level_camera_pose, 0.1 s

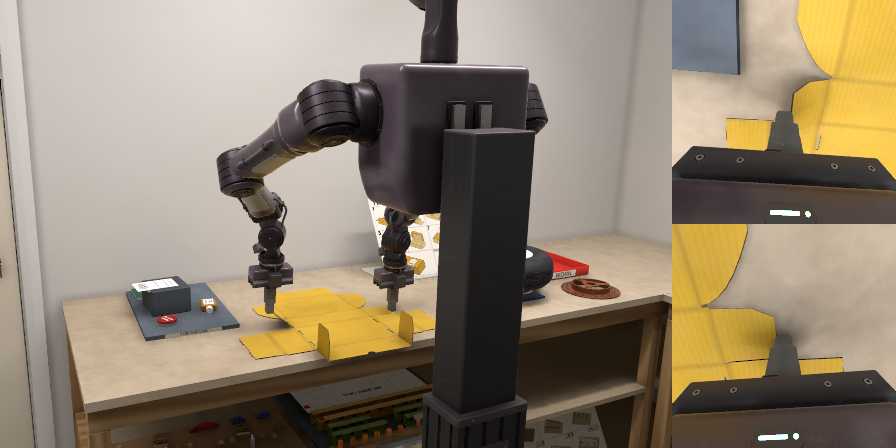R 173 651 1823, -2 100 9, 91 -2 42, 0. L -171 603 1664, -5 100 7, 91 2 42, 0. Base. Camera 664, 0 22 98, 100 -1 0
R543663706498600509591498542000 L457651666495600507591502542000 B500500500

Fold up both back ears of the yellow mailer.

R542663705497600508591499542000 L468651671500600509591496541000
